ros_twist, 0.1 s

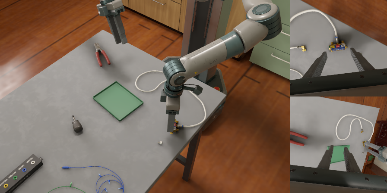R 606 33 188, 9 47 -88, 2 88 48, 36. L 694 397 47, 0 0 -100, 77 63 0, 80. Camera 1288 821 1020, -48 -45 -76, -69 72 0

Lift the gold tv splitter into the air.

right_twist: {linear: {x: 0.000, y: 0.000, z: 0.000}, angular: {x: 0.00, y: 0.00, z: 0.00}}
right_gripper: {position: 0.036}
left_twist: {linear: {x: -0.004, y: 0.000, z: -0.061}, angular: {x: 0.00, y: 0.00, z: 0.00}}
left_gripper: {position: 0.080}
